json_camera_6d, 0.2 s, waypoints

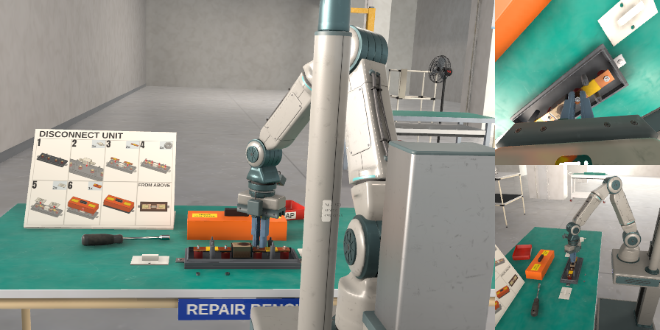R 30 190 1374, -4 98 18, 88 12 -46, 9. Base. Camera 1339, 4 -98 -18
{"arm": {"position": [0.030, 0.190, 1.374], "rotation": [0.470, -0.140, 0.871, 0.881, 0.122, -0.456], "gripper": 0.009}, "base": [0.000, 0.000, 0.000]}

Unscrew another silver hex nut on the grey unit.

{"arm": {"position": [0.030, 0.190, 1.374], "rotation": [0.422, -0.146, 0.895, 0.905, 0.117, -0.408], "gripper": 0.000}, "base": [0.000, 0.000, 0.000]}
